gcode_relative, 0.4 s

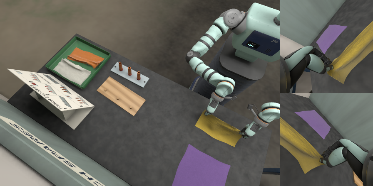R 570 -102 106, 2 0 -100, 100 -9 2, 0, tips 14 28 104, 18 39 104, 6 39 104. L 588 112 104, 2 0 -100, -100 9 -2, 0, tips 14 -28 104, 18 -40 105, 3 -37 105. Base. Camera 1041 -316 1028, -38 -19 -91, -49 87 2

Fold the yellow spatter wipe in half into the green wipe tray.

T1 G91 G1 X7.8 Y1.5 Z45.5 A-0.1 B0.5 C1.4 S0.0
T2 G91 G1 X2.5 Y0.9 Z45.9 A-0.1 B0.0 C1.4 S0.0
